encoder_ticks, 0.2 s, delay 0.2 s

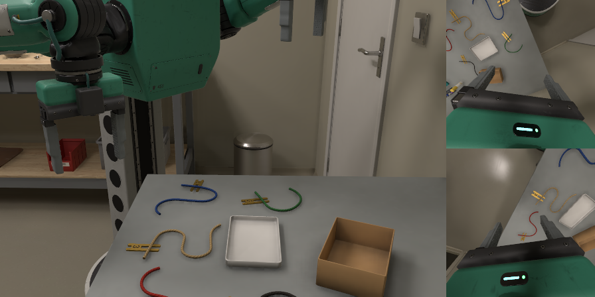R joints 129 83 -122 108 96 -95 37, 478 -515 201, 0 -1 -100, 22 98 -1, 85. L joints 115 6 -91 75 -67 97 -109, 573 -74 356, 0 0 -100, 0 100 0, 110. Torso joints 605. Camera 1025 -825 444, -62 70 -36, 75 66 -1
3514,2988,659,3277,3140,969,2468,85,3352,2111,1012,2906,1291,3155,810,110,605

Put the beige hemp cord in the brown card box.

3444,2959,640,3286,3123,1061,2691,68,3353,2111,1012,2906,1291,3155,811,110,605
